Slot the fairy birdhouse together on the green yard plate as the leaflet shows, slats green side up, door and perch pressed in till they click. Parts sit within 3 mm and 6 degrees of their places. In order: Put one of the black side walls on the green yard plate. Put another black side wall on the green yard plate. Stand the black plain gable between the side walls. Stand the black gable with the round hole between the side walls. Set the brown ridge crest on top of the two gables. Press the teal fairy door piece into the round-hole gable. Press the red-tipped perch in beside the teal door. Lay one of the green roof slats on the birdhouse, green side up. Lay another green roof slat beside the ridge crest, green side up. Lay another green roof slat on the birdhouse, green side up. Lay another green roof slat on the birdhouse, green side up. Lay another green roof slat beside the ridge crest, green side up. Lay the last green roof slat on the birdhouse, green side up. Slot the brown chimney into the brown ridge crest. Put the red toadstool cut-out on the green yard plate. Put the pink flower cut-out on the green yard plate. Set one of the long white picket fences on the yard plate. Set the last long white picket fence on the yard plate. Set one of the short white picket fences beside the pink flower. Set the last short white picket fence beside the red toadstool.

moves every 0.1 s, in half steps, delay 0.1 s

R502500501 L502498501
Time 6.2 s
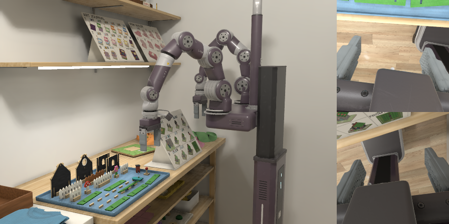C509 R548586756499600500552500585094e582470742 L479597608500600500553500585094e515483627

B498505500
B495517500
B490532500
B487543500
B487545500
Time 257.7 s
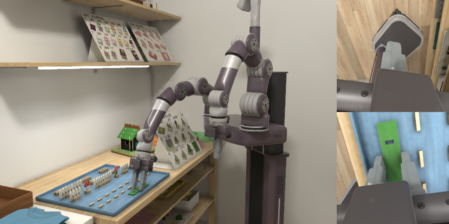C509 R465641602485594469409499542027e508538656 L546599575500600500425500567000e578487605

R501474504
R498460510
R493448522
R486432539
R481422557
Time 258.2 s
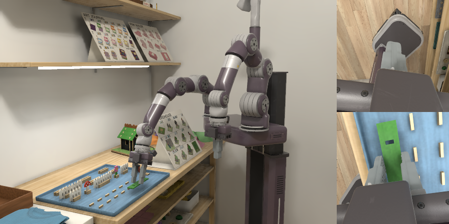C509 R464633604485594469409499542027e509531658 L546599575500600500425500567000e578487605

R476416569e493422546 Le500502500
R474416574
R473416575
R476422578
R477426585
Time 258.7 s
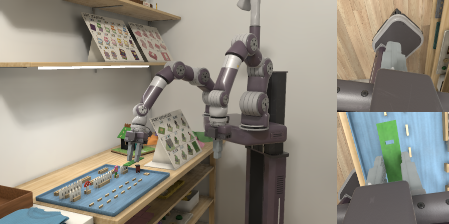C509 R457611623485594468409499542027e509509673 L546599575500600500425500567000e578487605

R480434592
R483442598
R484450602
R487456605
R489460608500502500500
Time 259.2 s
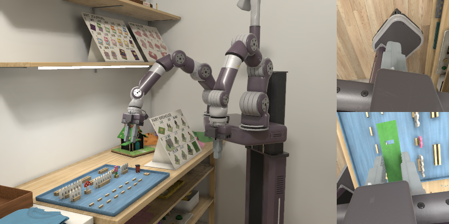C509 R452595647485594468409499542027e511497689 L546599575500600500425500567000e578487605

R489466608499512499500
R489468611497522500500
R489472611497530500500
R491474610494534500500
R491480604493536498500
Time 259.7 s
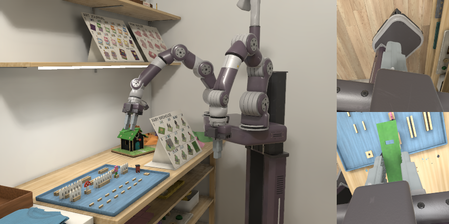C509 R449588672480593468416500554027e514491701 L546599575500600500425500567000e578487605

R491482599493538498500
R493484594492540499500
R495486590492538499500
R496488586490538501500
R495488585490538501500
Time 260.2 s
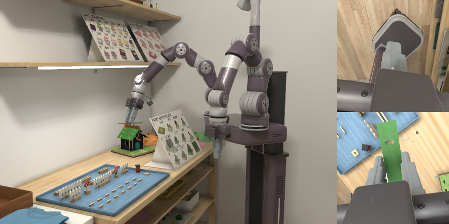C509 R446583698471590469438507578027e518488713 L546599575500600500425500567000e578487605

R495490582489538499500
R495490579487536501500
R497492578487536501500
R498494579486536502500
R498496576484536500500
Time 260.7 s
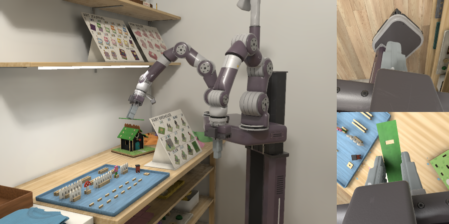C509 R445581721459587470470518594027e521488724 L546599575500600500425500567000e578487605

R498498576484536500500
R498500576484536500500
R500502578483534502500
R501502577483534502500
R502506578482534500500
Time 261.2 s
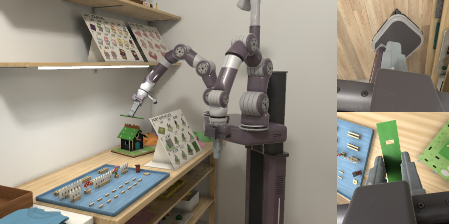C509 R444581739451582471497531595027e521490731 L546599575500600500425500567000e578487605

R504510577480532502500
R505514578480532502500
R505520578480532502500
R508526578479532503500
R512536577479532503500
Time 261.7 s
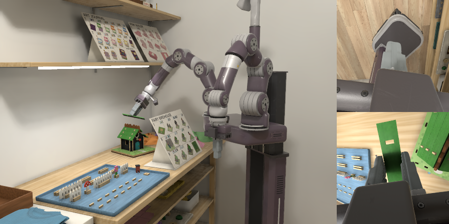C509 R445585760442577472523548585027e521496743 L546599575500600500425500567000e578487605

R515546577477532501500
R518556578477530501500
R518560578479528503500
R517562573479526503500
R513560563483522502500
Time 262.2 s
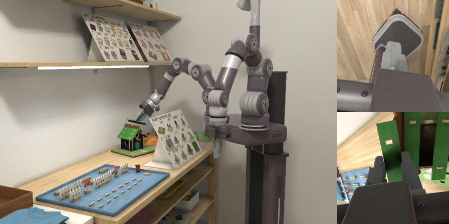C509 R448598780434570473543564564027e521510758 L546599575500600500425500567000e578487605

R505554539490514501500
R496542514496508501500
R496524498
hold
hold
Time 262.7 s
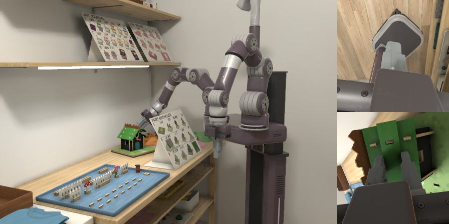C509 R449611790430567475549570552027e520522766 L546599575500600500425500567000e578487605

hold
hold
hold
hold
R502496496
hold
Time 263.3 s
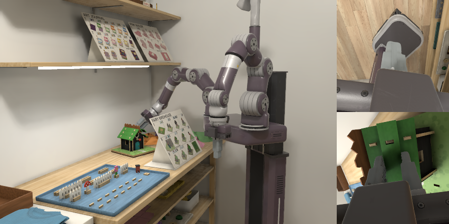C509 R449610789430567475549570552027e520522766 L546599575500600500425500567000e578487605

hold
hold
R499502496 Le507508507
R498506494
R498506494
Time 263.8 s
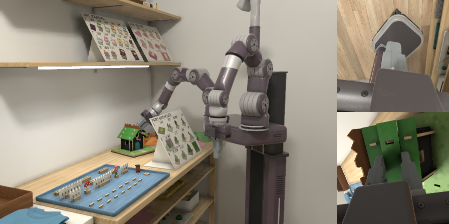C509 R449611788430567475549570552027e520523765 L546599575500600500425500567000e579488606

R499502496
R499504496
R499502496
R499502496
R499502496
